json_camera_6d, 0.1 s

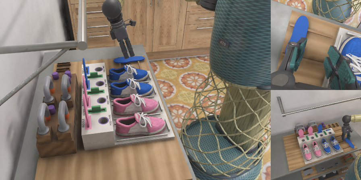R -37 -195 1228, 29 73 62, 16 60 -78, 52. Base. Camera 721, 0 -78 -63
{"arm": {"position": [-0.037, -0.195, 1.228], "rotation": [0.942, -0.329, -0.062, 0.159, 0.603, -0.782], "gripper": 0.052}, "base": [0.000, 0.000, 0.000]}

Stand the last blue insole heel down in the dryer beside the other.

{"arm": {"position": [-0.022, -0.202, 1.261], "rotation": [0.879, -0.448, -0.164, 0.165, 0.608, -0.777], "gripper": 0.052}, "base": [0.000, 0.000, 0.000]}
